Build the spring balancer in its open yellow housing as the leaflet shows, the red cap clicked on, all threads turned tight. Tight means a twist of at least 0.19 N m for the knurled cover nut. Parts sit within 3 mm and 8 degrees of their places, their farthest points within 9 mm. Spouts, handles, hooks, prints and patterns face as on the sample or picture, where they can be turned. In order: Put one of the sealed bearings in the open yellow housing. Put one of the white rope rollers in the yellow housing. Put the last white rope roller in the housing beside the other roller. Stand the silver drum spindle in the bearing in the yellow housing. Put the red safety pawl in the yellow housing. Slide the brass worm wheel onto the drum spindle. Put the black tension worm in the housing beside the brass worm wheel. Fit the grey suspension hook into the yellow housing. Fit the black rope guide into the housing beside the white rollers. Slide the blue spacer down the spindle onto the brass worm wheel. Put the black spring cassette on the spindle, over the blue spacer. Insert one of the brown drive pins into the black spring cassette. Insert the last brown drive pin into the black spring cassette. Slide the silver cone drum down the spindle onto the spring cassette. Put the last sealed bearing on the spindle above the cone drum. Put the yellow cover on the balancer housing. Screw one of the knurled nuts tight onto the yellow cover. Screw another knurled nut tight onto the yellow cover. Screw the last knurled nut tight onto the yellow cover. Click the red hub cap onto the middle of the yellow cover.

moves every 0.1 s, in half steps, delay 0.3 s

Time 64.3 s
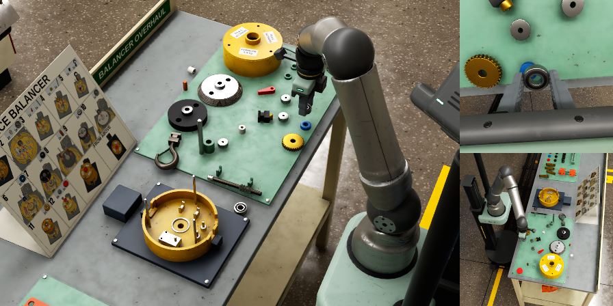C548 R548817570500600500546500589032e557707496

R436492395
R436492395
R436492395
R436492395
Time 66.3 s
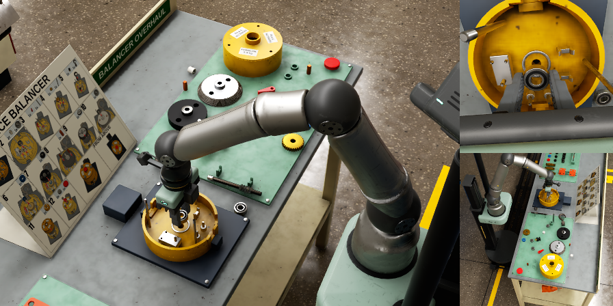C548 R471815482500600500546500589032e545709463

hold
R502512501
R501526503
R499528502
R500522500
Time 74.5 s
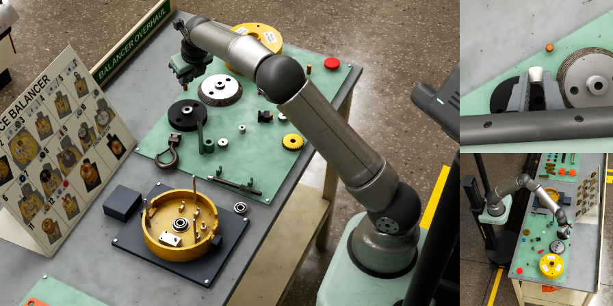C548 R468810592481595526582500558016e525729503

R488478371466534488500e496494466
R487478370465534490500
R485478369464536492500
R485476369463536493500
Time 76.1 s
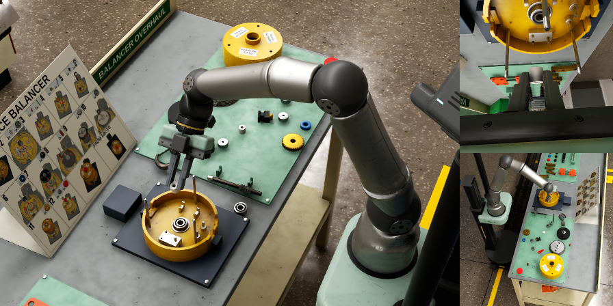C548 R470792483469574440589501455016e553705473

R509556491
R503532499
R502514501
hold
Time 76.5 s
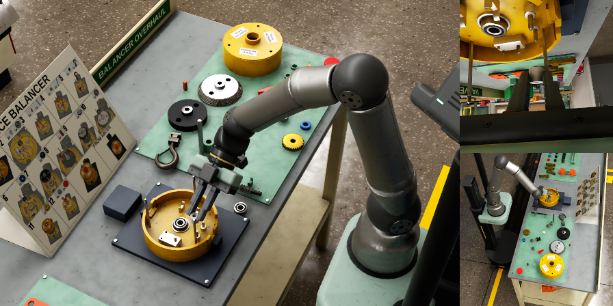C548 R479805473455563436582500442016e557704473

hold
hold
R500510500e489504492
R500520500
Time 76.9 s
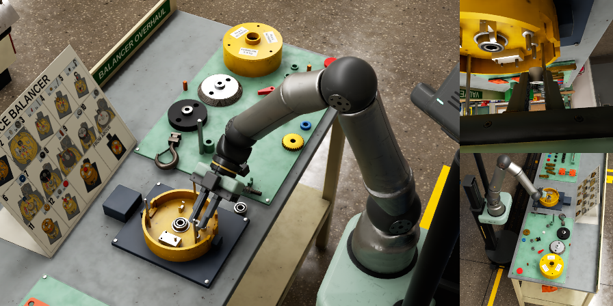C548 R480809473455563436582500442016e554705473

R498522499
R500518500
R500518500
R500518500
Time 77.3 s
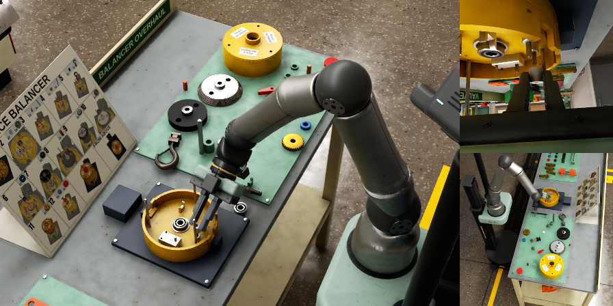C548 R480812472455563436582500442016e551706472

R500516500
R500514500
R500510500
hold
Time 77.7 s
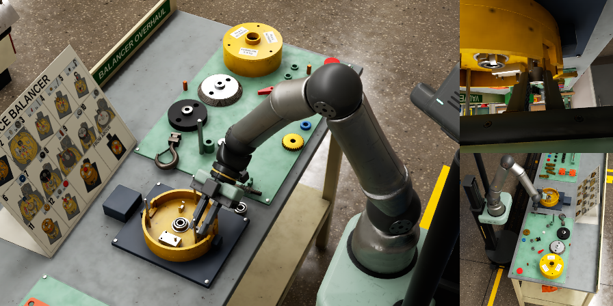C548 R480816473455563436582500442016e548708472

hold
R500500500500500500500
hold
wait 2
R500500500500500500510
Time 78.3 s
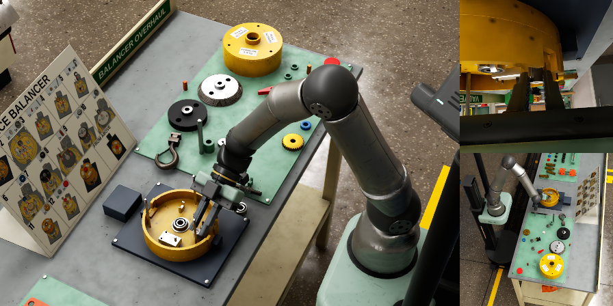C548 R480817473455562436582500442016e546708472

R500500500500500500508
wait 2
R500494500
R500478500501500498500
R505460503504502497500
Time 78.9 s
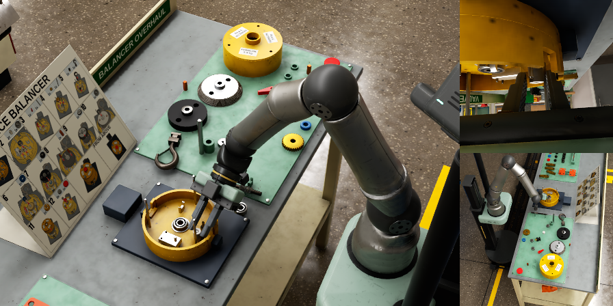C548 R480817473455562436582500442024e546708472

R517442511506502497500
R527442522507504495500
R536466533511506492500
R541494554516508488500
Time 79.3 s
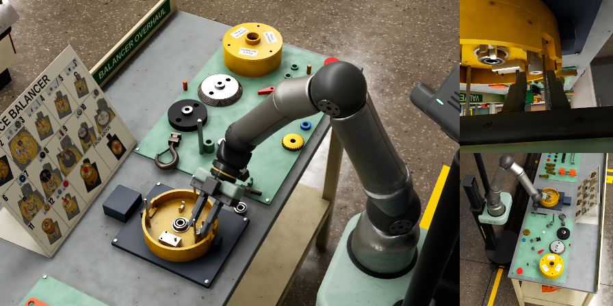C548 R480813473455563437581500442024e551706472

R540510585520510484500
R536516610522512480500
R530520621523514478500
R528520624526516478500
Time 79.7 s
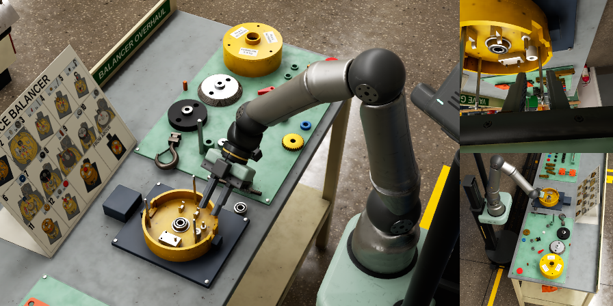C548 R488805480457571445579500438024e567701475

R524520627527514476500e452512501
R523520629525514475500e434520500
R522520628523514474500
R523518629523514474500
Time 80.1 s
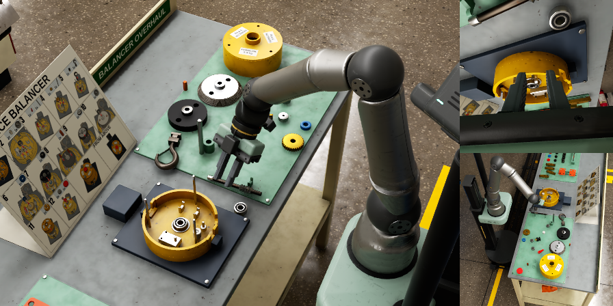C548 R495809506464586463572500430024e565701477

R523520629523514474500
R522520623522514473500
R521516616519514474500
R518512596516512479500
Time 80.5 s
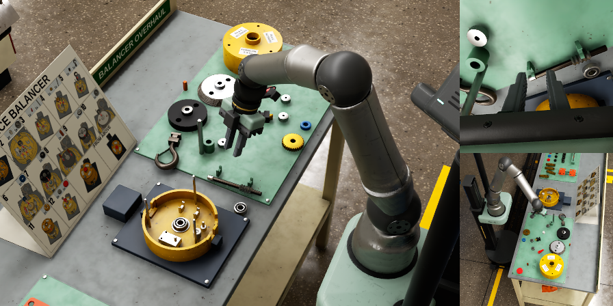C548 R501813534479596482564500423024e550707479

R513510568512508486500
R508506541507504492500
hold
R501500503
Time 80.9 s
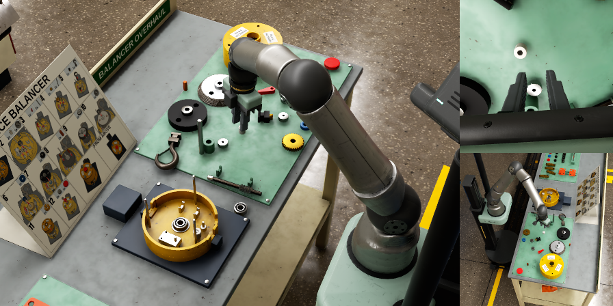C548 R506816559496600497556499417024e534716485

hold
R500500500501500498500
hold
hold
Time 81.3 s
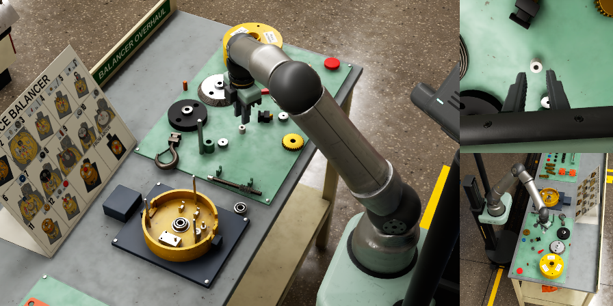C548 R507817564500600499554500416024e531719487

R500516500500500500510e489508499
R500532500
R500542500
R502542501
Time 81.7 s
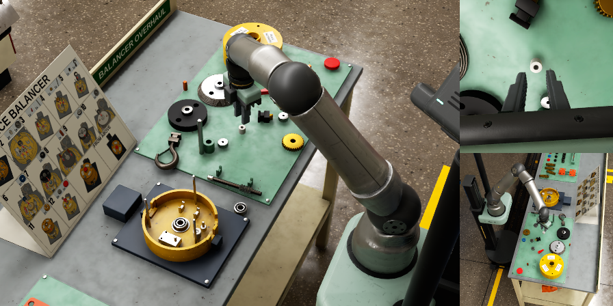C548 R507817564500600500554500416024e531719487

R500534500
R500524500
R502512501
R500504500
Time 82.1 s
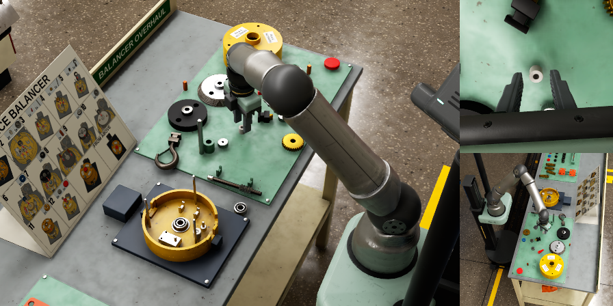C548 R507825565501600500554499416034e528722488

hold
hold
R500500500500500500466
hold
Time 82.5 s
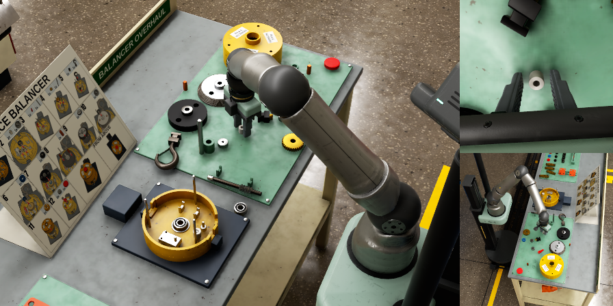C548 R507828565500600500554500416034e526723489

hold
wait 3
R499498497
R497488489
R495478477500502500500
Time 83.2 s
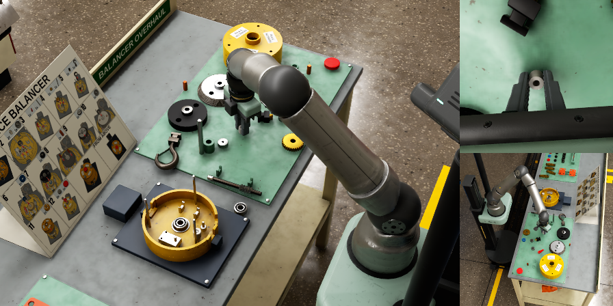C548 R507828565500600500554500416018e526723489

R488470450
R479468425500504500500
R473468403500504500500
R472472396500504500500e537472424
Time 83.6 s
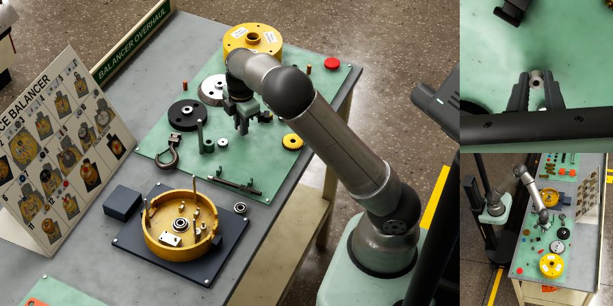C548 R506825561500600500553500415018e528722487

R472474392500506500500
R471476391
R471478391498504499500
R471478391498506499500
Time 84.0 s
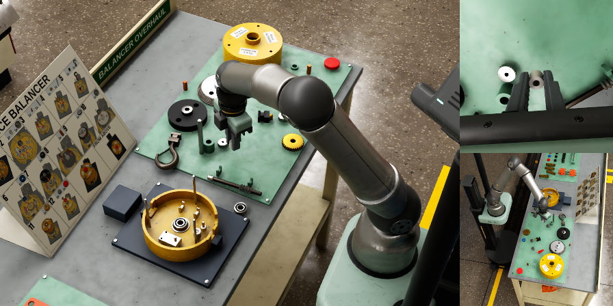C548 R500818539500600500551500414018e535715472

R471478391500506500500
R472480389500504500500e538492448
R472482389498504499500
R471484391498504499500
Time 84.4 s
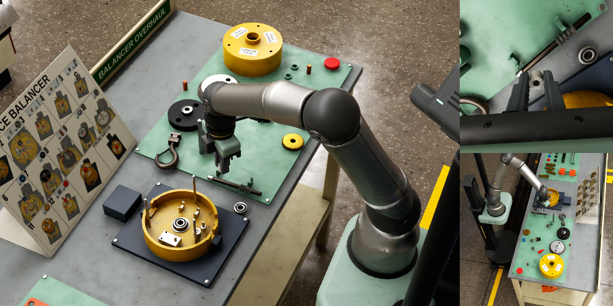C548 R493813515500600500547500412018e545710458

R472490401500504500500
R477498412500504500500
R483506439
R491512466
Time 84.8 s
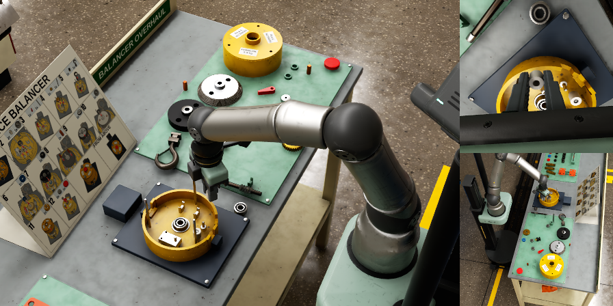C548 R487809491500600500544500410018e553709448

R496510486499502502500
hold
R500500500
hold
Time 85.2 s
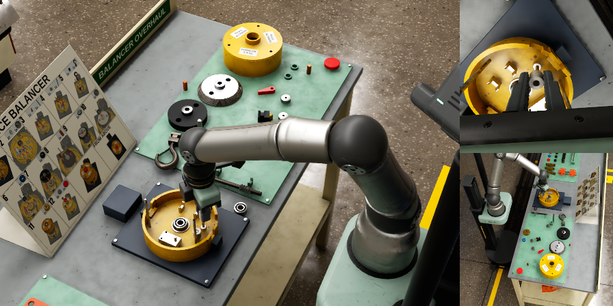C548 R484811479500600500543500410018e554710442

R500502500
R499512502
R499522502
R500522500
R500518500
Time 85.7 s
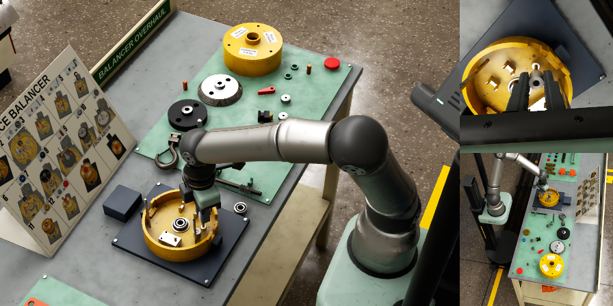C548 R484811479500600500542500409018e554710441

R500518500
R500518500
R500516500
R500514500
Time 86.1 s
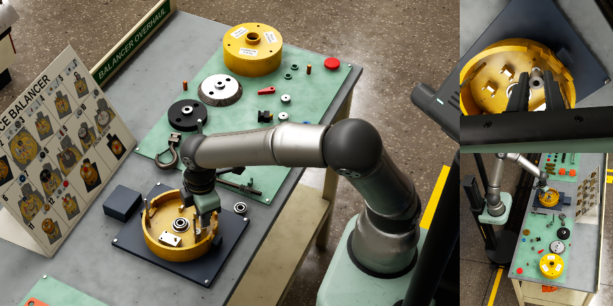C548 R484815479500600500542500409018e552712441

R500510500
hold
hold
R500500500
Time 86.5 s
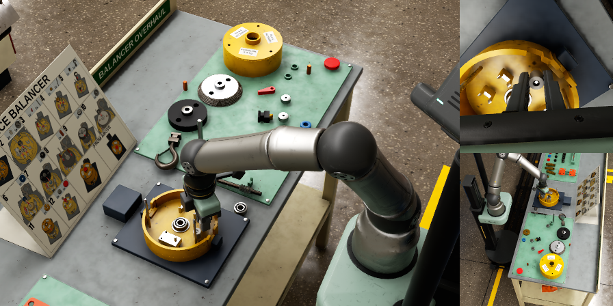C548 R484819479500600500542500409018e550713440

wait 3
R500500500500500500510
R500500500500500500507
hold
hold
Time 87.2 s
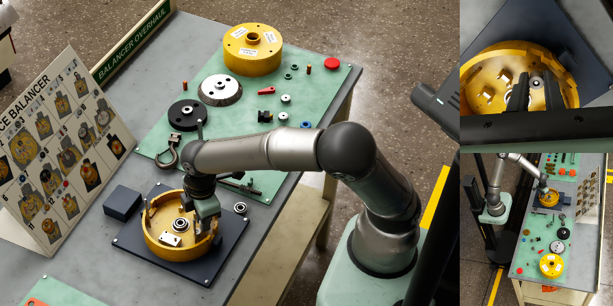C548 R484819479500600500542500409018e550713440

R500494500
R500480500
R500460500
R500434500
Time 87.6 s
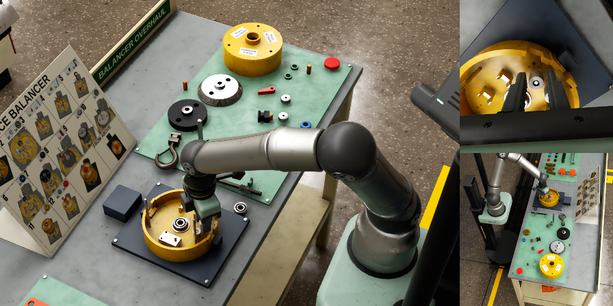C548 R484819479500600500542500409025e550713440

R499414506
R500408516
R499422536500498500500
R496450566500496500500
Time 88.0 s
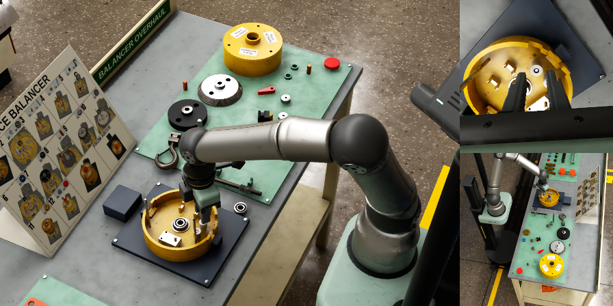C548 R484808480500600500542500409025e555710442

R493476592498494499500
R493494605501494498500
R492502612501494498500
R493506614500492500500
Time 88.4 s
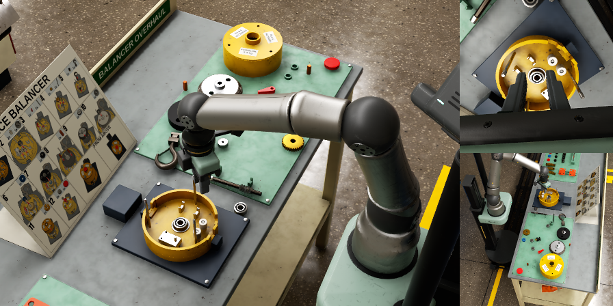C548 R483793490499600500544500410025e560706448

R492508616500492500500
R493506614500494500500
R493506610502494501500e440528547
R495506602502494501500e446528548
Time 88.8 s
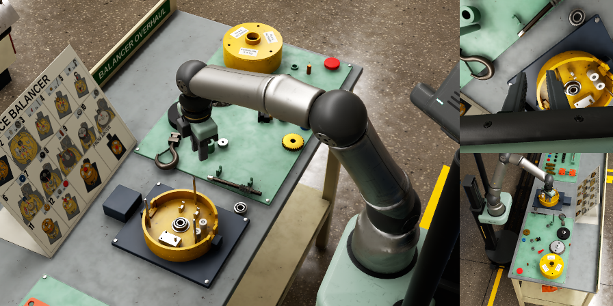C548 R482794515501600500549499413025e548709456

R495504584e459524546
R497502560500498500500e474518536
R498502533e487510520
R498500512501498503500e494504506
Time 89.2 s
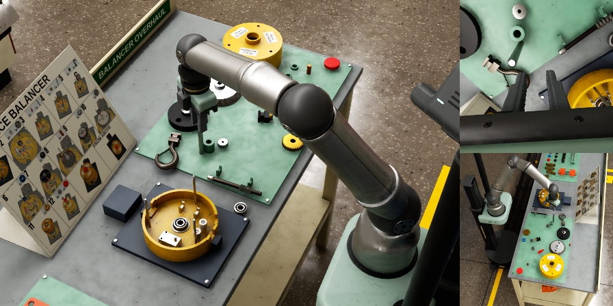C548 R480795538501600500553500415025e535715467

hold
R500500500500500500500
hold
hold
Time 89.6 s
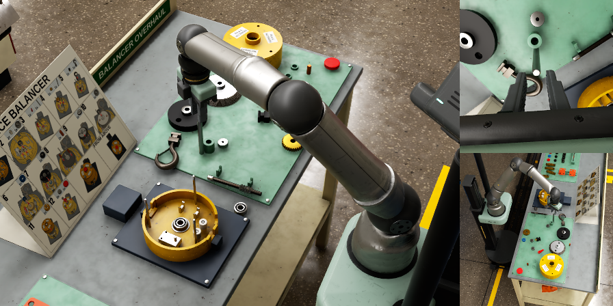C548 R480795545500600500554500416025e531718472

R503514499500500500503
R502530501
R500542500
R500544500
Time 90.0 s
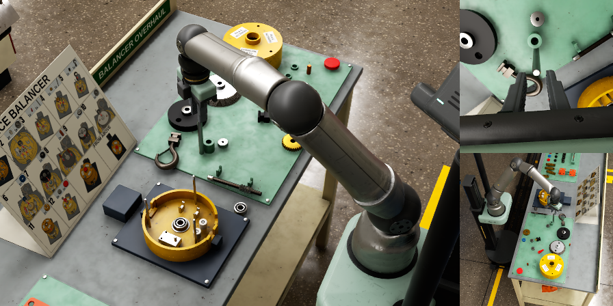C548 R480795545500600500554500416025e530718472

R500536500
R500524500
hold
hold
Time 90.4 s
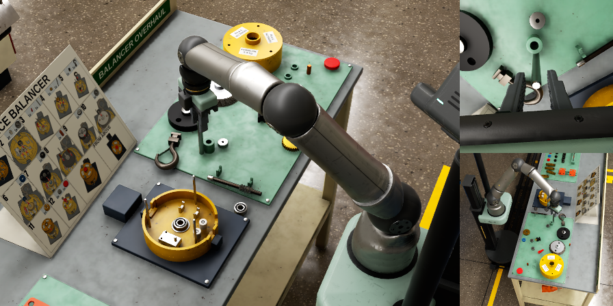C548 R480804545500600499554499416028e528720473

R500500500
hold
R500500500500500500473
hold
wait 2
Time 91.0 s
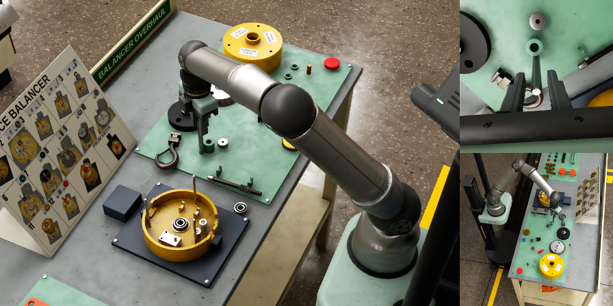C548 R480806545500600500554500416028e527721473

R501498498
R499484493
R497468480
R492454452
R487446423
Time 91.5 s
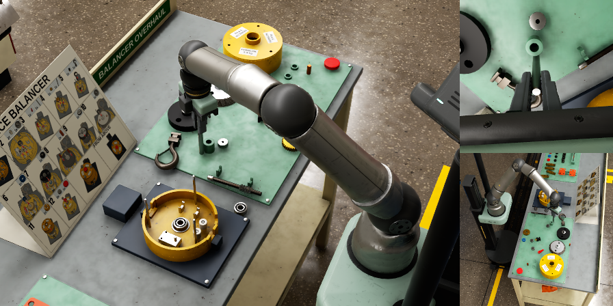C548 R480806545500600500554500416012e527720473

R485450398
R483458388
R482464383
R483470381e544486449
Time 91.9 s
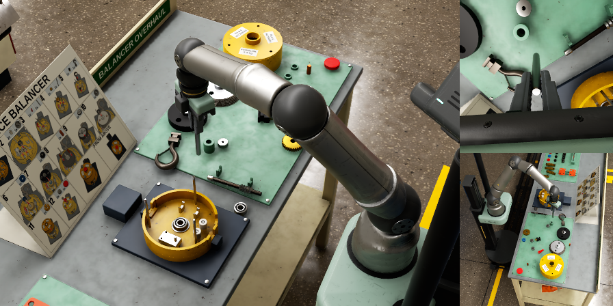C548 R478797535500600500554500416012e534716467

R483476381
R483484381
R484500391
R484518407
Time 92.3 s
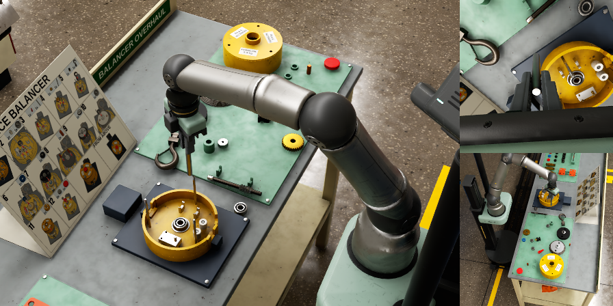C548 R474789509500600500554500416012e544711455

R489530441
R495532475
R499520493
hold
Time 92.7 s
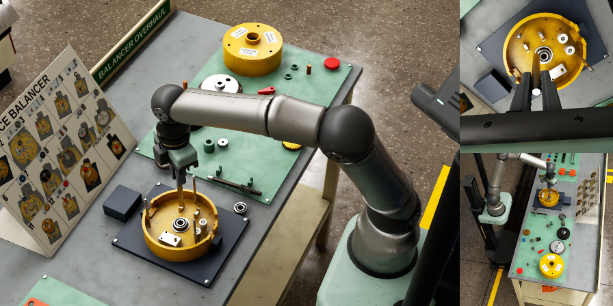C548 R470789486500600500554500416012e550710447

hold
hold
R501510503
R501520503
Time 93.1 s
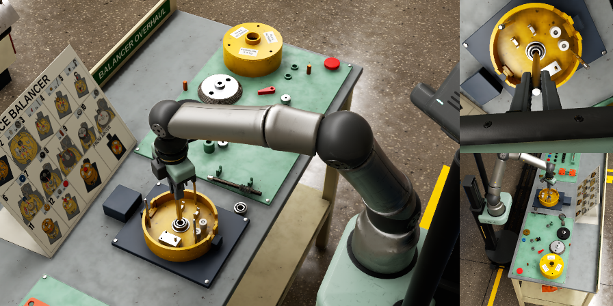C548 R470794482500600500554500416012e549711445

R500522500
R500518500
R500516500
R500518500
